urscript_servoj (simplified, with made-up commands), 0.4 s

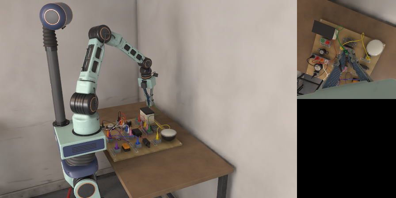R joints -48 26 -26 106 20 42 -24, 490 240 219, 15 10 -98, 59 -81 0, 11. Torso joints 451. Base. Camera -200 -1309 873, 38 86 -35, 91 -41 -1
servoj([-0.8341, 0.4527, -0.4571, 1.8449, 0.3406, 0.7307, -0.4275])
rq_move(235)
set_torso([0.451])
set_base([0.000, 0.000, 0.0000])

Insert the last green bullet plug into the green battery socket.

servoj([-1.0805, 0.4697, -0.5257, 1.9016, 0.3211, 0.5128, -0.0347])
rq_move(254)
